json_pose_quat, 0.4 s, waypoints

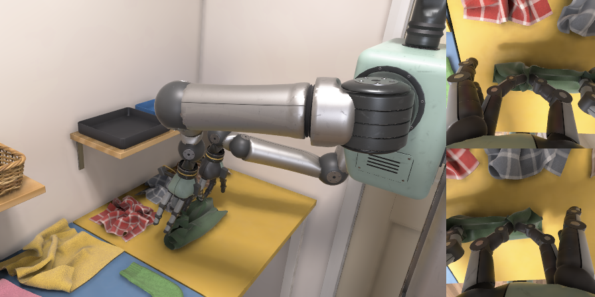R 579 -67 884, 16 0 -99, -1 -100 0, 0, tips 0 -20 145, 23 84 143, 0 -2 144, -23 78 145. L 580 72 883, 16 -1 -99, 0 -100 1, 0, tips 0 21 144, 23 -78 145, 0 4 143, -23 -84 143. Base. Camera -24 854 1549, 47 -79 -41, -84 -54 8
{"right": {"position": [0.579, -0.067, 0.884], "rotation": [0.000, -0.997, 0.004, -0.079], "gripper": 0.000, "thumb": [0.000, -0.020, 0.145], "index": [0.023, 0.084, 0.143], "middle": [0.000, -0.002, 0.144], "ring": [-0.023, 0.078, 0.145]}, "left": {"position": [0.580, 0.072, 0.883], "rotation": [0.003, 0.997, -0.001, 0.078], "gripper": 0.000, "thumb": [0.000, 0.021, 0.144], "index": [0.023, -0.078, 0.145], "middle": [0.000, 0.004, 0.143], "ring": [-0.023, -0.084, 0.143]}, "base": [0.000, 0.000, 0.000]}

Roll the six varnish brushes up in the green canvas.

{"right": {"position": [0.602, -0.068, 0.856], "rotation": [-0.001, -0.999, 0.004, -0.054], "thumb": [0.000, 0.002, 0.135], "index": [0.023, 0.089, 0.140], "middle": [0.000, -0.025, 0.128]}, "left": {"position": [0.606, 0.069, 0.855], "rotation": [0.003, 0.999, -0.001, 0.051], "thumb": [0.000, 0.000, 0.136], "middle": [0.000, 0.026, 0.127], "ring": [-0.023, -0.089, 0.140]}}
